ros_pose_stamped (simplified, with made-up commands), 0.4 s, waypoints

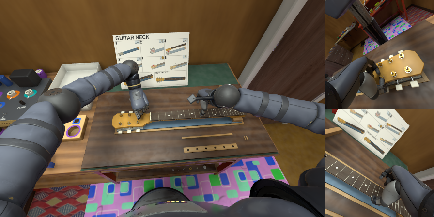R 477 -243 970, 0 1 -100, 100 -8 0, 38, tips 15 10 124, 15 83 126, 6 44 74, -10 40 66, -21 39 59. L 521 47 915, -2 0 -100, 99 17 -2, 9, tips 22 -30 107, 18 -61 109, 7 -45 63, -10 -43 56, -22 -42 51. Base. Head -9 54. Camera 123 -12 1493, 58 -9 -81, -16 -99 0
right_pose: {position: {x: 0.4775, y: -0.2427, z: 0.9698}, orientation: {x: -0.733, y: -0.680, z: -0.002, w: 0.003}}
right_gripper: {position: 0.0381}
right_thumb: {thumb_x: 0.0151, thumb_y: 0.0104, thumb_z: 0.1241}
right_index: {index_x: 0.0146, index_y: 0.0833, index_z: 0.1255}
right_middle: {middle_x: 0.0064, middle_y: 0.0436, middle_z: 0.0739}
right_ring: {ring_x: -0.0097, ring_y: 0.0402, ring_z: 0.0660}
right_little: {little_x: -0.0212, little_y: 0.0392, little_z: 0.0592}
left_pose: {position: {x: 0.5211, y: 0.0474, z: 0.9151}, orientation: {x: -0.645, y: -0.764, z: 0.008, w: 0.006}}
left_gripper: {position: 0.0085}
left_thumb: {thumb_x: 0.0218, thumb_y: -0.0298, thumb_z: 0.1075}
left_index: {index_x: 0.0179, index_y: -0.0613, index_z: 0.1092}
left_middle: {middle_x: 0.0068, middle_y: -0.0453, middle_z: 0.0626}
left_ring: {ring_x: -0.0100, ring_y: -0.0432, ring_z: 0.0556}
left_little: {little_x: -0.0219, little_y: -0.0420, little_z: 0.0507}
base: {forward: 0.0000, left: 0.0000, turn_left: 0.000}
head: {pan: -0.157, tilt: 0.943}

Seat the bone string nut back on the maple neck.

right_pose: {position: {x: 0.4765, y: -0.2438, z: 0.9697}, orientation: {x: -0.733, y: -0.680, z: -0.002, w: 0.003}}
right_gripper: {position: 0.0380}
right_thumb: {thumb_x: 0.0151, thumb_y: 0.0105, thumb_z: 0.1241}
right_index: {index_x: 0.0147, index_y: 0.0840, index_z: 0.1255}
right_middle: {middle_x: 0.0064, middle_y: 0.0436, middle_z: 0.0738}
right_ring: {ring_x: -0.0098, ring_y: 0.0402, ring_z: 0.0660}
right_little: {little_x: -0.0214, little_y: 0.0396, little_z: 0.0588}
left_pose: {position: {x: 0.5099, y: 0.0489, z: 0.9203}, orientation: {x: -0.377, y: -0.926, z: 0.010, w: 0.003}}
left_gripper: {position: 0.0092}
left_thumb: {thumb_x: 0.0188, thumb_y: -0.0298, thumb_z: 0.1065}
left_index: {index_x: 0.0171, index_y: -0.0649, index_z: 0.1082}
left_middle: {middle_x: 0.0058, middle_y: -0.0440, middle_z: 0.0729}
left_ring: {ring_x: -0.0099, ring_y: -0.0406, ring_z: 0.0635}
left_little: {little_x: -0.0221, little_y: -0.0405, little_z: 0.0565}
